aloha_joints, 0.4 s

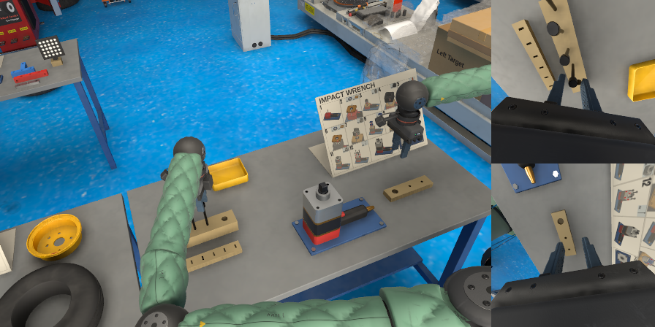R joints 85 54 -87 127 -94 91 -7, 611 -194 171, 0 0 -100, 98 -19 0, 34. L joints 76 59 -76 95 83 -92 84, 810 435 149, 0 0 -100, 76 -66 0, 30. Torso joints 660. Camera 3 675 1035, 66 -33 -67, -52 -85 -9
[1.327, 1.037, -1.321, 1.666, 1.446, -1.613, 1.466, 0.27, 1.475, 0.947, -1.514, 2.213, -1.635, 1.585, -0.116, 0.31, 0.660]

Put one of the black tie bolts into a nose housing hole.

[1.328, 1.036, -1.320, 1.664, 1.448, -1.616, 1.466, 0.06, 1.475, 0.947, -1.514, 2.212, -1.635, 1.585, -0.117, 0.31, 0.660]
